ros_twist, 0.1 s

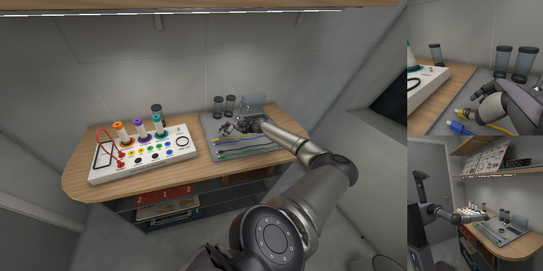R 433 -478 911, 37 65 -66, 86 -51 -1, 10, tips 12 24 104, 13 55 105, 6 37 62, -8 34 55. Base. Head -43 45. Camera 109 -58 1411, 52 -48 -70, -68 -74 0

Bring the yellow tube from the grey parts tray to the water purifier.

twist: {linear: {x: 0.000, y: -0.009, z: -0.023}, angular: {x: -0.03, y: 0.00, z: -0.03}}
gripper: {position: 0.010}
thumb: {thumb_x: 0.000, thumb_y: 0.000, thumb_z: 0.000}
index: {index_x: 0.000, index_y: 0.000, index_z: 0.000}
middle: {middle_x: 0.000, middle_y: 0.000, middle_z: 0.000}
ring: {ring_x: 0.000, ring_y: 0.000, ring_z: 0.000}
cmd_vel: {linear: {x: 0.000, y: 0.000}, angular: {z: 0.00}}
head: {pan: 0.00, tilt: 0.00}
